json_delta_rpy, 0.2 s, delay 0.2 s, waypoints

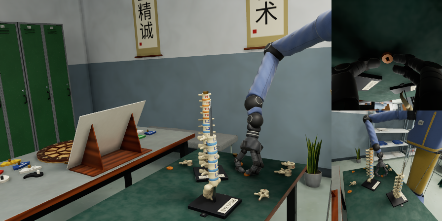R 521 -170 9, 14 40 -90, -80 58 13, 29, tips 0 -26 158, 15 23 160, -15 26 159. Base. Camera 304 1236 596, 39 -90 -18, -92 -38 -7

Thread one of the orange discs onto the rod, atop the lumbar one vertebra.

{"arm": {"position": {"x": -0.6, "y": 0.0, "z": -1.8}, "rotation": {"roll": 0.0, "pitch": 0.2, "yaw": 0.8}, "grip": 0.18, "thumb": {"thumb_x": 0.0, "thumb_y": 0.6, "thumb_z": 0.7}, "index": {"index_x": 0.0, "index_y": 0.7, "index_z": 1.0}, "middle": {"middle_x": 0.0, "middle_y": -1.1, "middle_z": 0.2}}, "base": {"forward": 0.2, "left": -0.4, "turn_left": 0.0}}
